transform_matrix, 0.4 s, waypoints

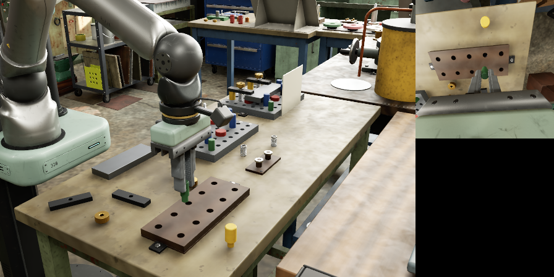R 629 -109 91, 1 0 -100, 0 -100 0, 15. Base. Camera 1055 -666 483, -51 76 -40, 83 55 -2
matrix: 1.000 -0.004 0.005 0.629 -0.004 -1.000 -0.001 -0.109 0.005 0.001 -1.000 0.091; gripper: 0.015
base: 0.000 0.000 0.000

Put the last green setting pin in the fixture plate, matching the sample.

matrix: 1.000 -0.005 0.000 0.537 -0.005 -1.000 0.002 0.011 0.000 -0.002 -1.000 0.107; gripper: 0.000
